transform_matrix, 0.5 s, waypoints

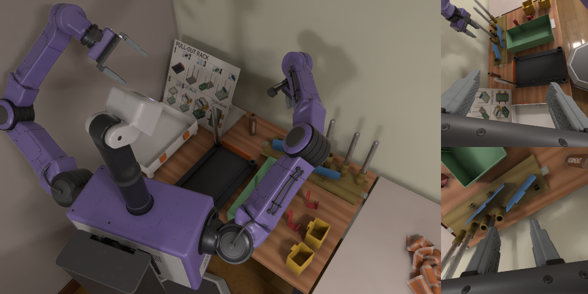R 633 -272 289, 9 -6 -99, 62 78 1, 43. L 403 187 547, 12 -70 -71, -73 42 -54, 94. Base. Camera -278 -378 1186, 58 26 -77, 35 -94 -5
right matrix: -0.778 0.623 0.085 0.633 0.620 0.782 -0.061 -0.272 -0.104 0.006 -0.995 0.289; gripper: 0.043
left matrix: -0.671 -0.732 0.118 0.403 -0.581 0.421 -0.696 0.187 0.460 -0.536 -0.708 0.547; gripper: 0.094
base: 0.000 0.000 0.000

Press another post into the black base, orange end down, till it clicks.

right matrix: -0.876 0.465 0.133 0.647 0.459 0.886 -0.069 -0.406 -0.150 0.000 -0.989 0.285
left matrix: -0.671 -0.732 0.118 0.403 -0.582 0.421 -0.696 0.188 0.459 -0.536 -0.708 0.547
